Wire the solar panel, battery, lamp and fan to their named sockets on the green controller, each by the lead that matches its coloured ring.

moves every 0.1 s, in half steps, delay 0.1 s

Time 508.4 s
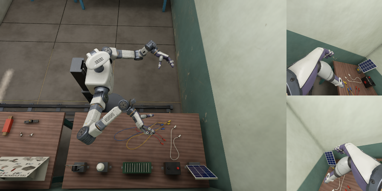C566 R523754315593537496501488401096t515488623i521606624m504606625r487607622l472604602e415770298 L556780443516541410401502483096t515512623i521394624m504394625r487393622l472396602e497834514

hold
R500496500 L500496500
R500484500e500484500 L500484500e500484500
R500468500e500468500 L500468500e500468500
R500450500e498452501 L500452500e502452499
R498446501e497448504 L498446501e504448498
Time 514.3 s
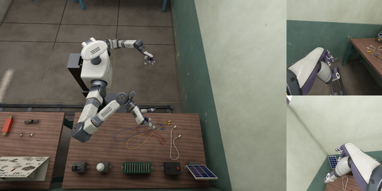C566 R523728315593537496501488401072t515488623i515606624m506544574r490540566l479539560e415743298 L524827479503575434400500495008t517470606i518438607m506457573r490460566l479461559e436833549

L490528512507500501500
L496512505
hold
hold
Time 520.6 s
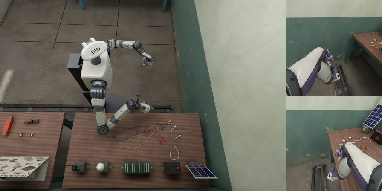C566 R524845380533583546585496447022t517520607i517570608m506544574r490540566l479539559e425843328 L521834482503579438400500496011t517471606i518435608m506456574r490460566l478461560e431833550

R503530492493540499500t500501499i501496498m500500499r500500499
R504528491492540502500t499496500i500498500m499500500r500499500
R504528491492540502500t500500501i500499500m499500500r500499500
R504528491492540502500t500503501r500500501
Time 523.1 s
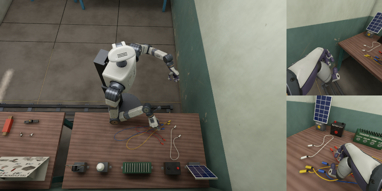C566 R548857335550586495506490401011t518528606i518565608m506544574r490540566l479539560e448855353 L584834436479579442406500533011t517471606i518435608m506457574r490460566l478461560e525833532

B556527435
B549526442
B542524449
B533521458
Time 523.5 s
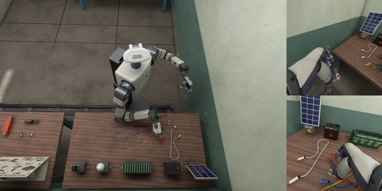C566 R555857320548587485488490401011t518528606i518565608m506544574r490540566l479539560e460855356 L609834413469579447414500551011t517471606i518435608m506457574r490460566l478461560e569833518

B524517468
R496498502 B516512478
B508506489
hold
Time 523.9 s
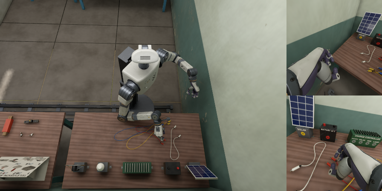C566 R557857314546587481478490403011t518528606i518565608m506544574r490540566l479539560e465855359 L620834400463579450419500559011t517471606i518435608m506457574r490460566l478461560e591833509

hold
hold
hold
hold
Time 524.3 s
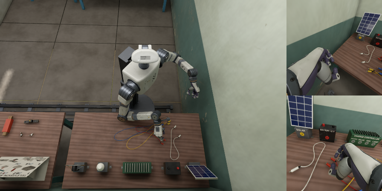C566 R556857313546586480477490403011t518528606i518565608m506544574r490540566l479539560e466855359 L619834400463579450419500559011t517471606i518435608m506457574r490460566l478461560e591833509

Re496496488
Re489484452
Re481470415
Re482460399
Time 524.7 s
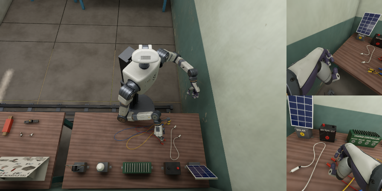C566 R556857314546586480477490403011t518528606i518565608m506544574r490540566l479539560e465854356 L620834400463579450419500559011t517471606i518435608m506457574r490460566l478461560e591833509

Re488454401
Re492448405
Re497446411
Re502442416
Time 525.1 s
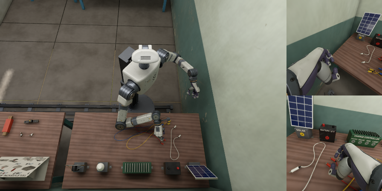C566 R556857313546586480477490403011t518528606i518565608m506544574r490540566l479539560e462846336 L620834400463579450419500559011t517471606i518435608m506457574r490460566l478461560e591833509

R500500500e507442422
Re510444432
hold
Re503482483
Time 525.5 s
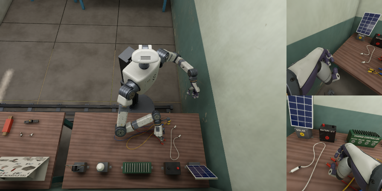C566 R556857313546586480477490403011t518528606i518565608m506544574r490540566l479539560e463835321 L620834400463579450419500559011t517471606i518435608m506457574r490460566l478461560e592833509

hold
hold
hold
R488508511499512503500
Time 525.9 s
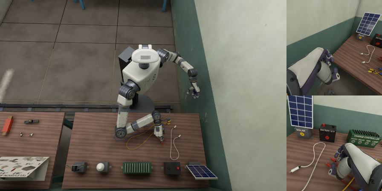C566 R556857313546587480477490403011t518528606i518565608m506544574r490540566l479539560e463832319 L620834400463579450419500559011t517471606i518435608m506457574r490460566l478461560e591833509

R478516518497526504500
R483530515498534505500
R498538501498534505500
R509542491498532505500e541542544
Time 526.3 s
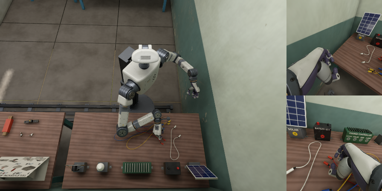C566 R553860315541587473464488407011t518528606i518565608m506544574r490540566l479539560e467837323 L620834400463579450419500559011t517471606i518435608m506457574r490460566l478461560e591833509

R512536487498526505500e534550561
R507524492500518504500e522542556
R503514496501512502500e515524537
R501506497e508510516
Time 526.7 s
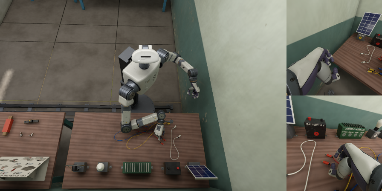C566 R555867313532588466448487415011t518528606i518565608m506544574r490540566l479539560e473845333 L620834400463579450419500559011t517471606i518435608m506457574r490460566l478461560e592833509

R501504497500504500500
hold
R502500499
hold
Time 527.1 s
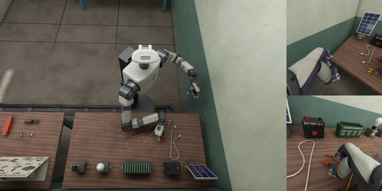C566 R555868313531588465445486417011t518528606i518565608m506544574r490540566l479539560e475847335 L620834400463579450419500559011t517471606i518435608m506457574r490460566l478461560e592833509

hold
hold
R509514487500498500500
R519530475
R521540471498498501500
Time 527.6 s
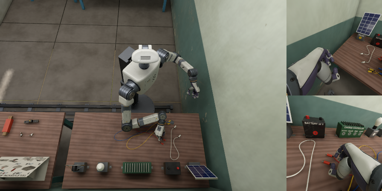C566 R556870311531588465446486417011t518528606i518565608m506544574r490540566l479539560e475847335 L620834400463579450419500559011t517471606i518435608m506457574r490460566l478461560e592833509

R518540477
R511536486
R507530492
R504518498
